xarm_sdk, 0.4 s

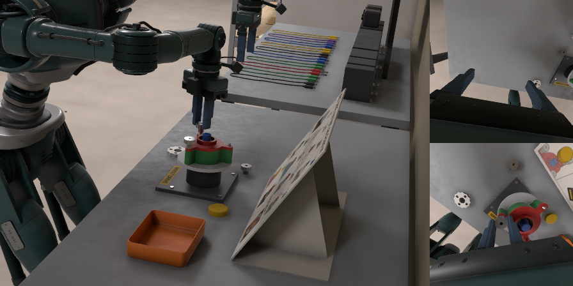R 420 13 962, -1 0 -100, 86 -51 -1, 25. L 440 352 1062, 0 0 -100, 0 -100 0, 110. Base. Camera 841 -1533 1540, -22 90 -37, 96 27 8
right.set_servo_cartesian([420.4, 12.8, 962.3, -179.6, 0.5, 59.3])
right.set_gripper_position(190)
left.set_servo_cartesian([440.1, 351.8, 1061.6, -180.0, 0.0, 0.1])
left.set_gripper_position(850)
base.move(0.0, 0.0, 0.0)

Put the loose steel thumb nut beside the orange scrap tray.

right.set_servo_cartesian([420.8, 13.1, 963.4, -179.6, 0.5, 65.3])
right.set_gripper_position(109)
left.set_servo_cartesian([440.4, 351.6, 1061.9, -180.0, 0.0, 0.1])
base.move(-0.2, 0.1, 0.0)
